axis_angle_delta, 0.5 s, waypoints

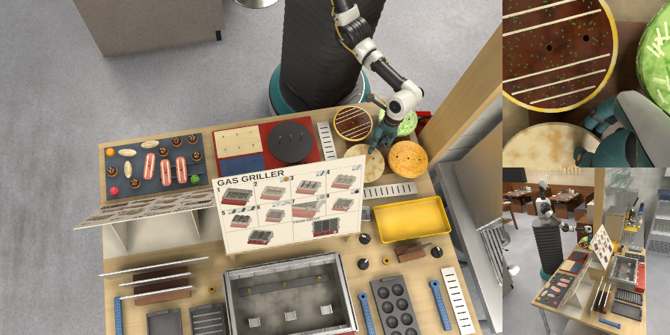R 556 -382 34, 29 -78 -56, -19 52 -83, 3, tips 16 38 123, 23 56 124, 6 56 123, -10 40 62, -21 40 56. Base. Camera 804 -1116 1538, -30 22 -93, 64 76 -2

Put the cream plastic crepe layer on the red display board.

position: -0.1 0.1 2.0; rotation: -0.94 -0.33 0.00 17.3; gripper: 0.0; thumb: 0.1 1.5 -0.5; index: -0.1 -0.7 -0.2; middle: 0.0 -0.7 -0.3; ring: 0.0 0.1 -0.5; little: 0.0 0.1 -0.3
base: 0.0 0.0 0.0
